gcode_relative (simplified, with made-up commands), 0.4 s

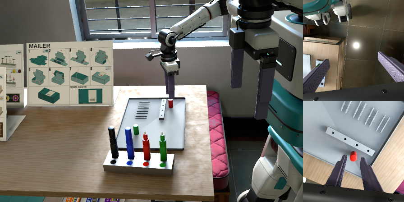R 362 -460 853, 0 0 -100, 7 -100 0, 36. L 310 207 1200, 0 0 -100, 0 100 0, 128. Base. Camera 599 831 1591, -10 -86 -51, -99 16 -7

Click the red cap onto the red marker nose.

T1 G91 G1 X0.1 Y-0.1 Z-31.8
